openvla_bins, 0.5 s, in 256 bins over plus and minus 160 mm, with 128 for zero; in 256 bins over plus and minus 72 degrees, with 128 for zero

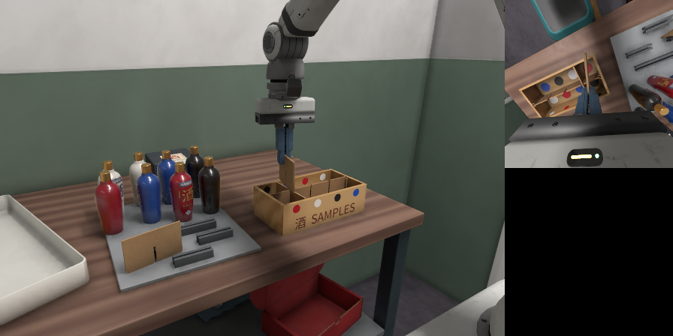R 65 -21 718, 1 97 26, -98 6 -17, 2. Base. Camera 363, 0 -94 -33

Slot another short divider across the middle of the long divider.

165 120 166 126 102 118 0 128 128 128
